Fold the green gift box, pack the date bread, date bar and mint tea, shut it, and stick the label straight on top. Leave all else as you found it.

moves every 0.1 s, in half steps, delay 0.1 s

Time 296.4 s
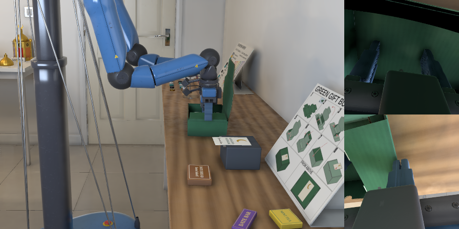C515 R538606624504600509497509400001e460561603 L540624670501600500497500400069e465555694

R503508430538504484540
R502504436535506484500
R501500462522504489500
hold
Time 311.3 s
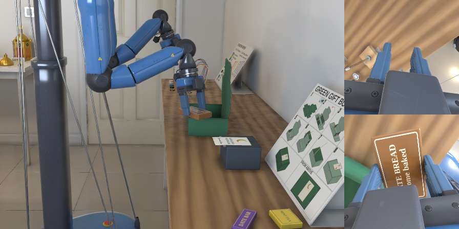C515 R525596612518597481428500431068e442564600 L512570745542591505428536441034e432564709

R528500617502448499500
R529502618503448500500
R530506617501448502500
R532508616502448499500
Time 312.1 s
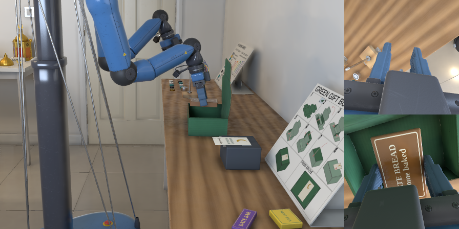C515 R537598659526597497490499400068e461560615 L512570745542591505428536441034e432564709

R510504530
hold
hold
hold
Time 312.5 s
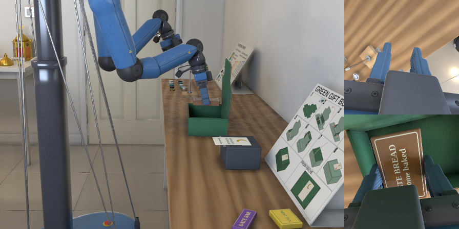C515 R540600669526597499497500400068e464558620 L512570745542591505428536441034e432564709

R504526502
R505554504
R502568503500498500500
R501570502
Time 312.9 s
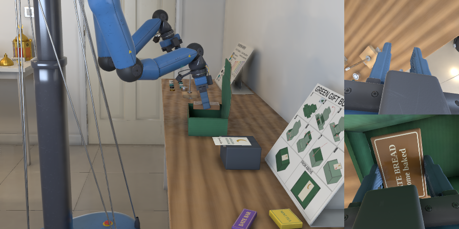C515 R540606670526597499497500400068e464558619 L512570745542591505428536441034e432564709

R500562500
R499546498
R499530498
R500516500500500500514
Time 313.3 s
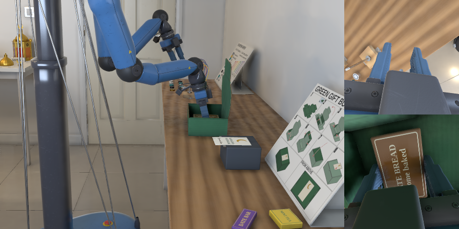C515 R541619670526597499498500400068e464558619 L512570745542591505428536441034e432564709

R500506500
hold
hold
hold
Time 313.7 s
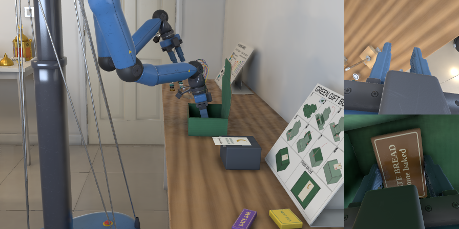C515 R541622670526597499497500400075e464558619 L512570745542591505428536441034e432564709

hold
hold
hold
R498484501
R496468501
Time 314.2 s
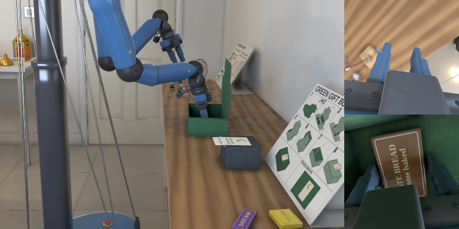C515 R541622670526597499497500400082e464558619 L512570745542591505428536441034e432564709

R493450500
R492436499
R493426500
R491426494500504500500
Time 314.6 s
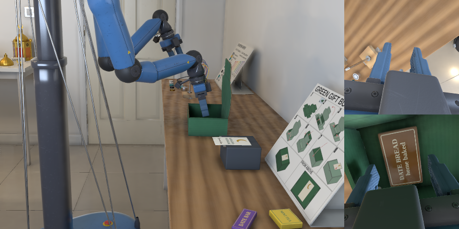C515 R539612670526597499498500400082e463558619 L512570745542591505428536441034e432564709

R493450460500516500500
R494478419497530500500
R494488392496540498500
R494486382496546498500
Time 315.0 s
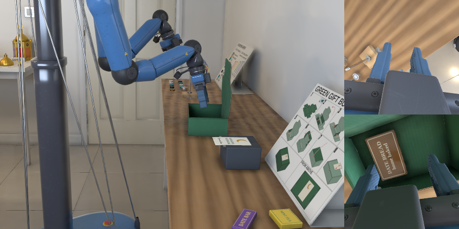C515 R537600658526596494482499402082e461560615 L512570745542591505428536441034e432564709

R493484378496550498500
R492484379496550498500
R492486379496550498500
R493486378496552498468
